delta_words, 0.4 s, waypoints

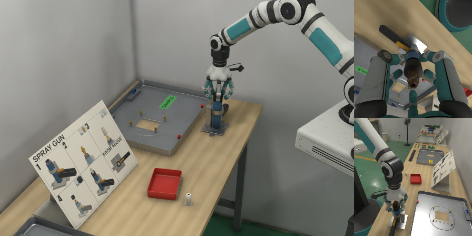R 172 1016 1765, 0 100 0, -64 0 -77, 54, tips 0 -35 146, 33 -11 146, 21 28 146, -20 28 146, -33 -10 146. Camera 1191, 0 54 84, 100 1 0

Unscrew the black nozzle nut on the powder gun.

R right 0 cw 49t500500500i500500500m500500500r500500500l499500500
